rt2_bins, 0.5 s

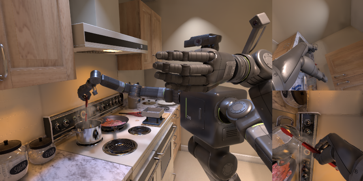R 580 -541 328, -16 -69 -70, 99 -10 -12, 5, tips 16 33 123, 21 55 125, 4 53 123, -12 51 120, -26 49 108. L 395 371 578, 83 -53 17, -55 -83 11, 96, tips 15 12 123, 21 -106 124, 4 -106 125, -13 -107 122, -28 -104 102. Base. Camera 550 687 567, -26 -95 -16, -96 27 -4

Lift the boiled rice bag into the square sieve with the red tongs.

0 128 128 128 128 128 128 255 128 128 128 128 128 128 128 128 128 128 128 128 128 128 128 128 128 128 128 128 128 0 128 128 128 128 128 128 128 128 128 128 128 128 128 128 128 128 128 128
